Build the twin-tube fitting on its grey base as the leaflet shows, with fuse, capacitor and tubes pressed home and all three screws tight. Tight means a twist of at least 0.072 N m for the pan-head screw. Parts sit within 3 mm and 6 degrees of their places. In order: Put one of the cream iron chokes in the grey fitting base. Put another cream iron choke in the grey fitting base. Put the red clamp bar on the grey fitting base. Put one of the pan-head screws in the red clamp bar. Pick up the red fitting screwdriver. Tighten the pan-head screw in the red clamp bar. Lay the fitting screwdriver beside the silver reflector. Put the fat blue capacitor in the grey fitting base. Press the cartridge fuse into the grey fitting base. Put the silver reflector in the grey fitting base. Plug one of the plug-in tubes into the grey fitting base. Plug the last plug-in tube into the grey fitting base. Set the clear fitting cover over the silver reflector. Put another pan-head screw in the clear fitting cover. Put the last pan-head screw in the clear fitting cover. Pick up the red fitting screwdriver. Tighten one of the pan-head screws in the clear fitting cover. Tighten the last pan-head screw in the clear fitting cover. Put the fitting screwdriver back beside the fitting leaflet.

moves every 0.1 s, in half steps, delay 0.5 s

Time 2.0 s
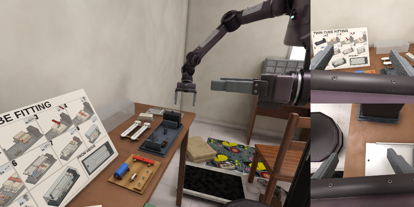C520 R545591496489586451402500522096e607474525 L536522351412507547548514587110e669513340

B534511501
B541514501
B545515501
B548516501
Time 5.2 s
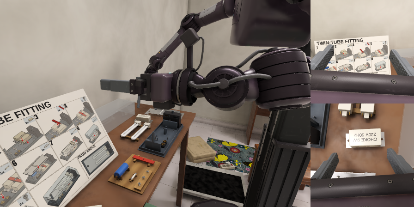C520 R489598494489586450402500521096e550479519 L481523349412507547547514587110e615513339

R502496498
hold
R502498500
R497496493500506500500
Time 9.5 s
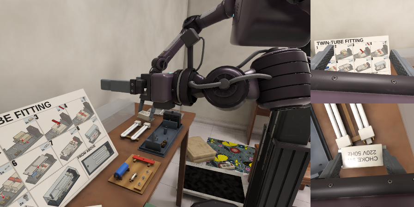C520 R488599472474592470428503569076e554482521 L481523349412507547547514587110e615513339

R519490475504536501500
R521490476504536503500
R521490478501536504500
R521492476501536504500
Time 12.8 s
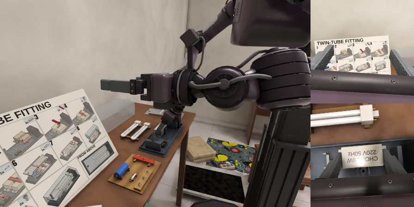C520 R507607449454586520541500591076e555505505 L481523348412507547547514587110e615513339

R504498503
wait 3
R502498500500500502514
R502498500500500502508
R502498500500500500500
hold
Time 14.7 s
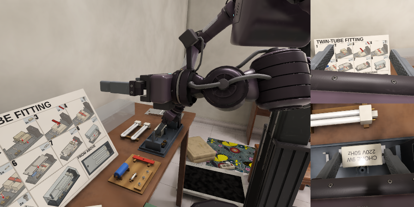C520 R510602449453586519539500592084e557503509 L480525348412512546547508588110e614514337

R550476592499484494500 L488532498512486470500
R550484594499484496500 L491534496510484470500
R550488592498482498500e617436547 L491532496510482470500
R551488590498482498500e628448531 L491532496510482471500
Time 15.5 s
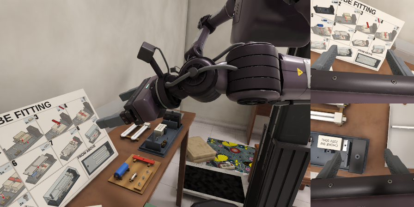C520 R526579478456590507516499599084e587474538 L474541347418546535524471593096e604519332

R508498510 L489534496508476473500e459516500
L489534494507474475500e459516500
L489532492507474477500e458516504
R500498498 L491530492505474477500e456514507
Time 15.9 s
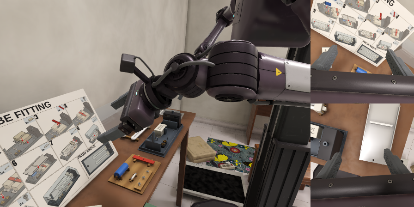C520 R536577496457590501503500600084e610465539 L471548346425561527502461592096e596522331

L493532494505474477500e454514513
L491532494505472478500
L491532494503472478500
L491532494502470480500
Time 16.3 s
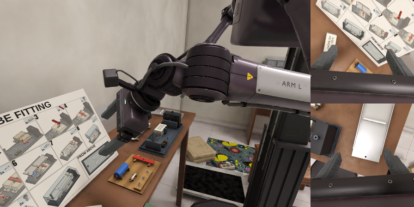C520 R538577499458591500501500600084e612464539 L468556345434573518477458587096e587526331

L491532494500470480500
L491530494500470482500
L491528494499468484500
L491530494497468483500
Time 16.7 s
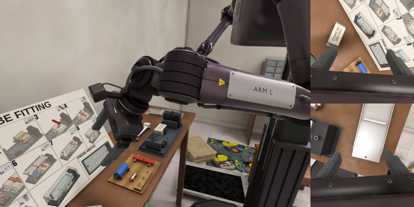C520 R538577499458591500502500600084e611464539 L466563344445583508452461578096e578529334

L491530492495468483500
L491530492495468485500
L491530494495468487500
L491528494494468489500
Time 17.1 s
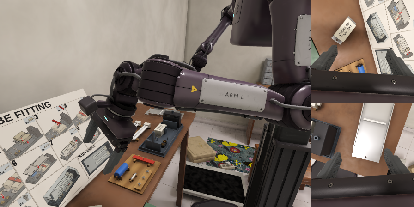C520 R538577499458591500502500600084e611464539 L464570343456590498432468566096e571530338

L491528494494468489500
L491528492492468490500
L493528492490468490500
L493528492488466491500
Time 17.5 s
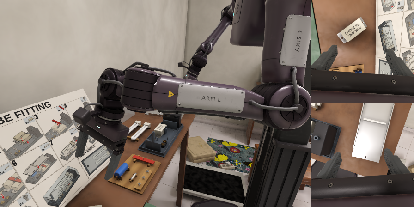C520 R538577499458591500502500600084e612464539 L461578342472595485413481545096e561530337

L491528494487466493500
L491528492487468493500
L494528491487470493500
L496530489487474495500
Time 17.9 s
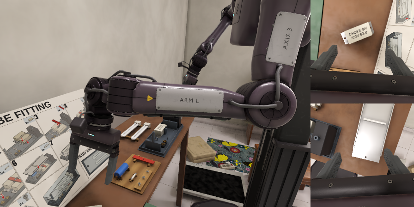C520 R538577499458591500502500600084e612464539 L459584341486596474403491522096e552528336

L497532487488478498500
L500520492494488499500
hold
hold
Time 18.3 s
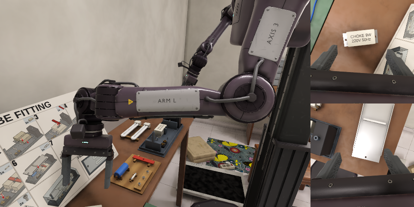C520 R538577499458591500502500600084e612464539 L457591339500593463400499497096e541525336

hold
L502500498500500500500
hold
hold
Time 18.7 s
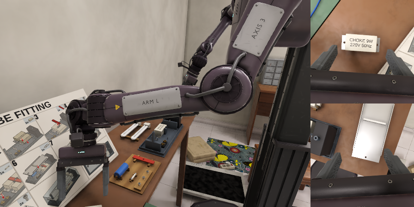C520 R538577499458591500502500600084e612464539 L456596337507590457401500484096e536523338

R500500498
hold
hold
R502498498
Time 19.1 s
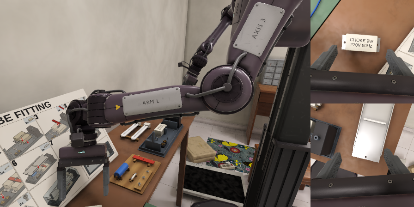C520 R538577499458591500502500600084e612464539 L456597337507590457401500484096e536523338

hold
L503508496
L506526489
L508538483
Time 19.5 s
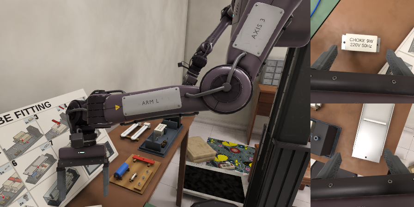C520 R538577499458591500502500600084e611464539 L456597337507590457401500484096e536523338

L508540481502498500500
L506536483
L503528484
L502518488
hold
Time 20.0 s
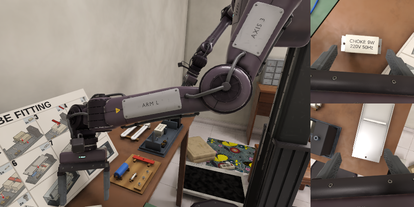C520 R538577499458591500502500600084e611464539 L457602336507590457401500484096e535523338

hold
L502498498500500502470
hold
hold
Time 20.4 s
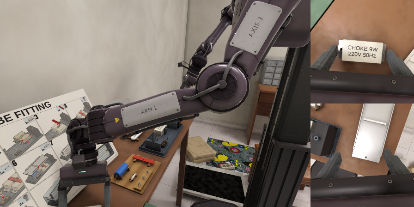C520 R538577499458591500502500600084e611464539 L457608332508590458401500483096e534522338

hold
hold
hold
hold
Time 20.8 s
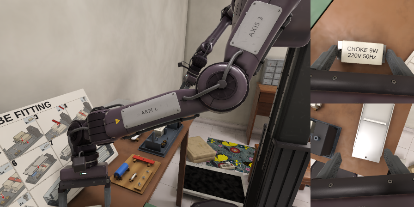C520 R538577499458591500502500600084e611464539 L457609332507590457401500483096e534523338

hold
hold
hold
hold
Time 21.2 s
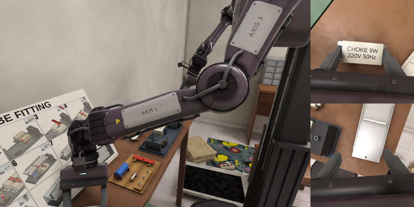C520 R538577499458591500502500600084e611464539 L457609332507590457401500483076e534523337

L504498499
hold
L502498498
hold
L502492500
L503468505502506498500
L506440511505514497500
L514426521507522495500
L520424533509530494500
L522428539511534494500
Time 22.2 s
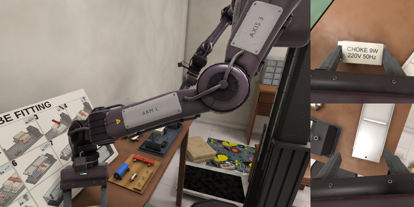C520 R538577499458591500502500600084e611464539 L458609332507590457401500483076e535523337

L525436544511534494500
L530446551509534494500
L535456558509534496500
L537468565509534498500
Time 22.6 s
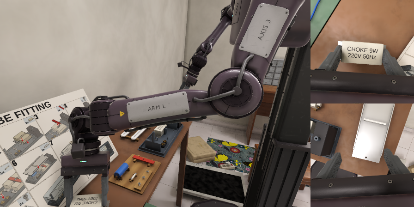C520 R538577499458591500502500600084e612464539 L459596336504592461400503496076e543526335

L541478568509534498500
L542488570509536498500
L541494570509536498500
L541498570506536499500
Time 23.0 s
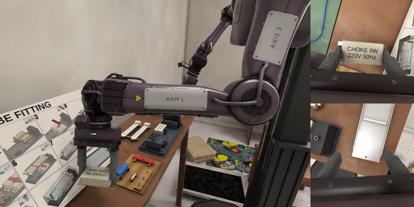C520 R538577499458591500502500600084e611464539 L465583347498595468403506523076e553530341

L542498572506536499500
L542498570506534501500
L541498570506534501500
L542500570506536501500
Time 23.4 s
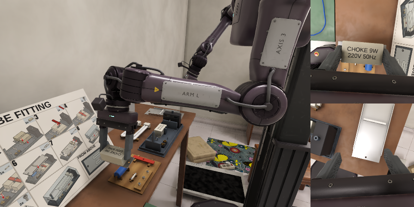C520 R538577499458591500502500600084e611464539 L474579362492597476413505549076e562532347

L541498570505536503500
L541498570505536505500
L541498570503536505500
L541498570503536505500
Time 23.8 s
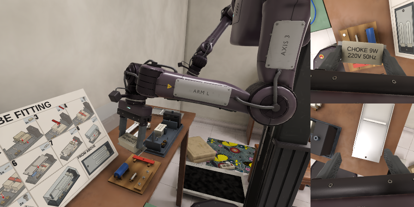C520 R538577499458591500502500600084e611464539 L483579378486598483429502571076e568532347

L541496570503534505500
L542498570503536507500
L542498570503536507500
L541498568503534507500
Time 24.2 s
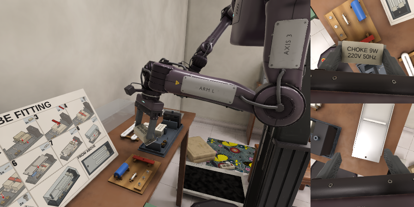C520 R538577499458591500502500600084e611464539 L492579394479597491452498588076e568532343

L541500570502534509500
L541504570500536510500
L541510568498536510500
L539520565500534510500
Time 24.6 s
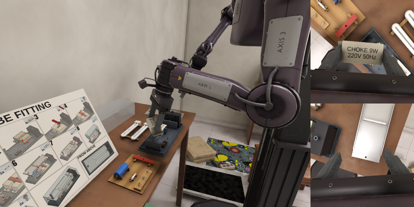C520 R538577499458591500502500600084e611464539 L501579410473596499478495598076e560530339

L538530563500534510500e414472529
L533540556498534512500e418468540
L531548549498532512500e426466550
L518552530498522510500
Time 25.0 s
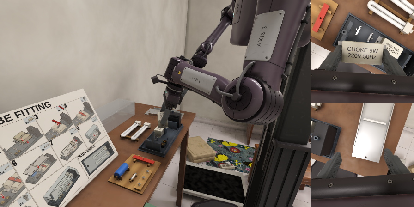C520 R538577499458591500502500600084e611464539 L510580426468594507506495600076e544527339

L509546516501512506500
L505526505502506502500
hold
hold
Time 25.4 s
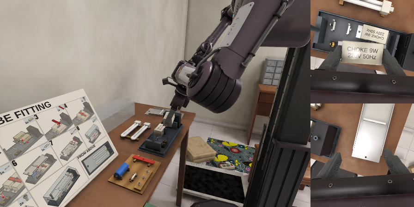C520 R538577499458591500502500600084e611464539 L518588440462592514532498595076e526520348

hold
L502522500
L504542501
L502538500
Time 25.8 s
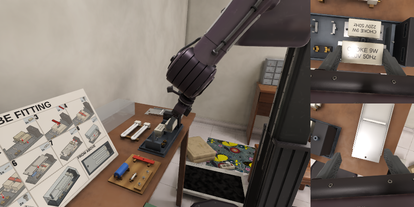C520 R538577499458591500502500600084e611464539 L520597443460590517540500592076e521517353

L500524498
L502516498
L503512496
L503506496
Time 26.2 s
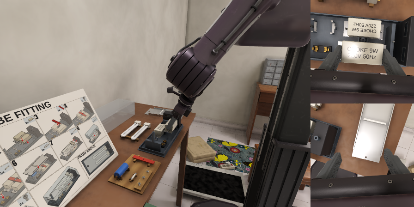C520 R538577499458591500502500600084e611464539 L520599443460590517540500592076e521517354

hold
hold
L500498498500500500514
L500498498500500500508
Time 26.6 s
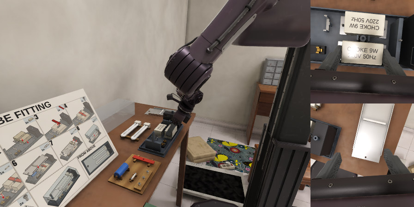C520 R538577499458591500502500600084e611464539 L520607444460590517540500592076e520517357

hold
hold
hold
hold
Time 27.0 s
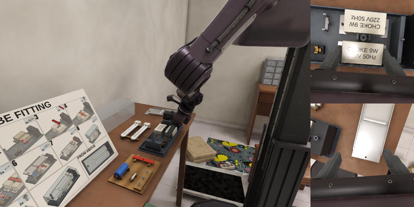C520 R538577499458591500502500600084e611464539 L520607444460590517540500592076e520517357

hold
hold
hold
hold
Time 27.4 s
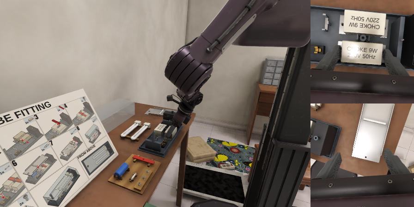C520 R538577499458591500502500600084e611464539 L520607444460590517540500592084e520517357

L503500496
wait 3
L509472488
L514448474500500500460
L496450450500500500460
L476462428500500498460
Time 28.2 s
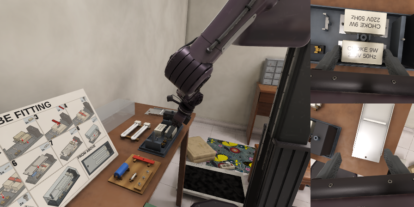C520 R538577499458591500502500600084e611464539 L521607443460590517540500592084e520517357

L465476415
L462486410498500498500
L460490410498500498460
L462490410498500500473
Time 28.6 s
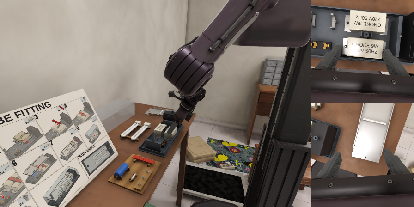C520 R538577499458591500502500600084e611464539 L521599438461590517540500592084e519515349

L462492410498500500500
L462492410
L461494412500500498500
L463498415
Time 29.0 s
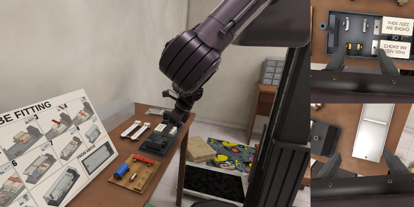C520 R538577499458591500502500600084e611464539 L513595419463591517540499592047e516506331

L462506427
L466514446
L481512472498500500500
L496504491
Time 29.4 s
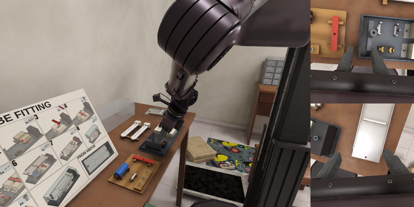C520 R538577499458591500502500600084e611464539 L505594402463591516540500592034e515497320

hold
hold
hold
hold
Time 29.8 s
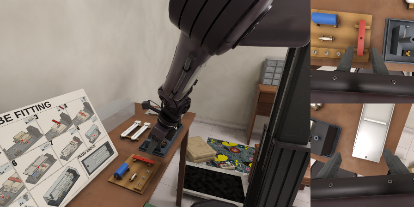C520 R538577499458591500502500600084e611464539 L497596388464592516540500592034e518489309

L498518502
L493536505
L491542506
L489538506
L489532504
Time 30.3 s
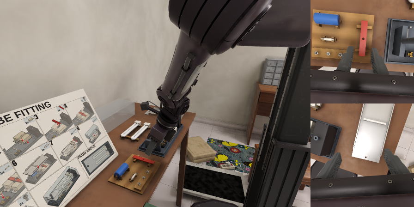C520 R538577499458591500502500600084e611464539 L497596388464592516540500592034e518489309

L491524502
L498512502
hold
hold
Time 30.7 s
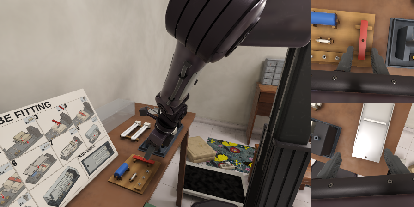C520 R538577499458591500502500600084e611464539 L495603389464592516540500592034e517494314

L500498498502500500474
hold
L500500498
hold
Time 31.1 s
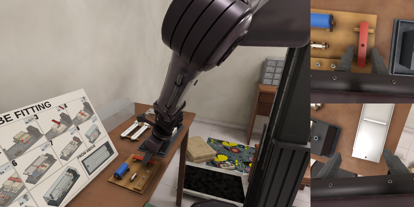C520 R538577499458591500502500600084e611464539 L493608390464592516540500592034e517495316

hold
hold
hold
hold
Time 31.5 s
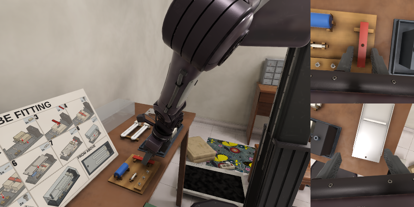C520 R538577499458591500502500600084e611464539 L493608390464592516540499592034e517495316

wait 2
L504464503
L507428508
L510410519
L517406534
L527420559
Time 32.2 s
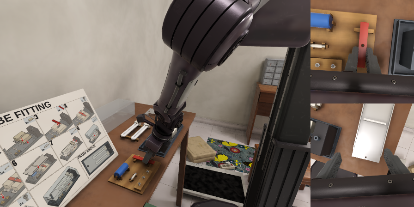C520 R538577499458591500502500600084e611464539 L493608390464592516540499592015e517495316

L535444579
L540470592
L545486599
L546496602
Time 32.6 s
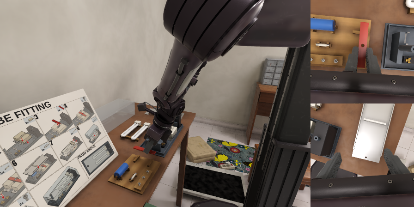C520 R538577499458591500502500600084e611464539 L495592393464592517540499592015e517490311

L547500600
L547508598
L544518593
L537542577500500500500
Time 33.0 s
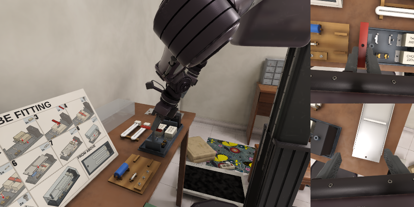C520 R538577499458591500502500600084e611464539 L502582411464592516540499592015e513500326

L527562557
L514564532
L506554509
L502530498
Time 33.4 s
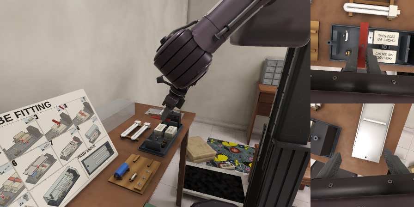C520 R538577499458591500502500600084e611464539 L511583431464592516540500592015e515510344

L501508496
hold
hold
L500504498
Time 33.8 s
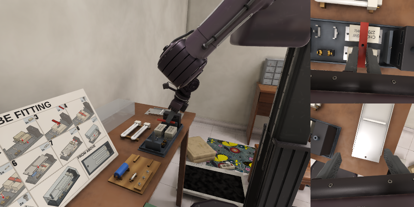C520 R538577499458591500502500600084e611464539 L517596445464592515540500592015e516513360

L500510498
L500512498
L500510498502500502500
L500510498
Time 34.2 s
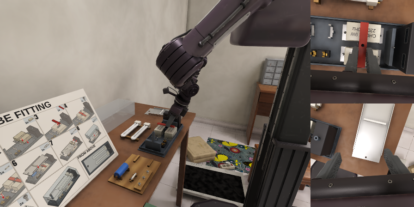C520 R538577499458591500502500600084e611464539 L518599445464592516540500592015e515512360

L501510496
L501508496
hold
hold
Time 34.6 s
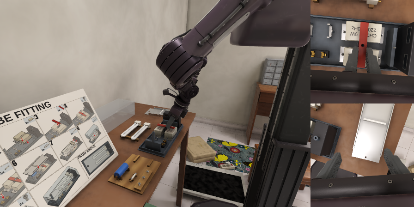C520 R538577499458591500502500600084e611464539 L517601445464592516540500592015e515512361

L501498496
L501490496
L500482498
L500480498
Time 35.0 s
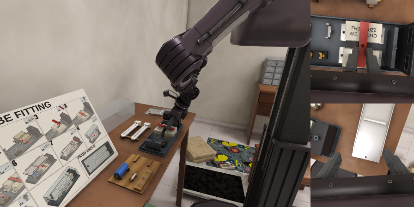C520 R538577499458591500502500600084e611464539 L517602445463591517540499592015e515512362

L503488496
hold
L500498498
hold
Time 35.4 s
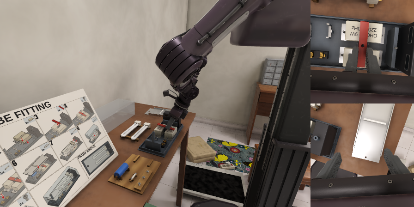C520 R538577499458591500502500600084e611464539 L517601445463592516540500592015e515512361

hold
L502498498
hold
L504498499
